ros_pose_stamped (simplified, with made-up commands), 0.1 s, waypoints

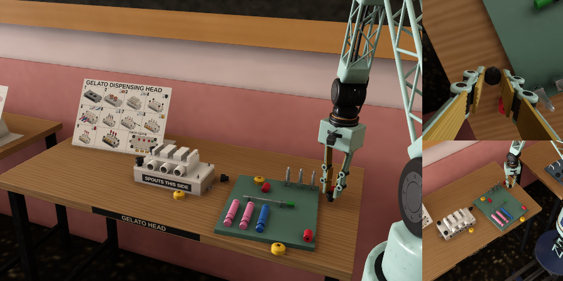R 246 -569 73, 0 0 -100, 88 -47 0, 28. Base. Camera 206 712 765, 32 -86 -40, -93 -36 2
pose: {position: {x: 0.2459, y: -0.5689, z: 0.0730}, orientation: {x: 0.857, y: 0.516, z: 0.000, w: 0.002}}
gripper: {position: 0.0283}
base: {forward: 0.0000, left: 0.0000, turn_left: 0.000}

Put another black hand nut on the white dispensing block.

pose: {position: {x: 0.2616, y: -0.5651, z: 0.0821}, orientation: {x: 0.862, y: 0.507, z: 0.000, w: -0.001}}
gripper: {position: 0.0224}
base: {forward: 0.0006, left: 0.0001, turn_left: 0.000}
